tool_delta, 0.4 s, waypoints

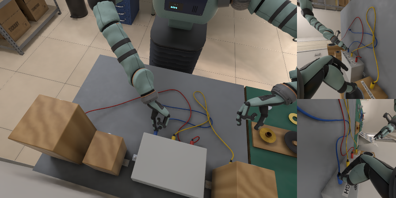R 51 583 213, -18 71 -68, 97 0 -25, 0, tips 15 32 104, 14 41 103, 6 37 57. L 335 478 193, -18 71 -68, 97 0 -25, 26, tips 13 -13 105, 13 -66 105, 6 -37 62. Base. Camera 635, 2 86 51, 100 -3 0

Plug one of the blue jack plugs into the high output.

R497498514500500500501t498506498i500501500m500500499 L499500504500500500501t500500500i500500500m500500499 B500500500
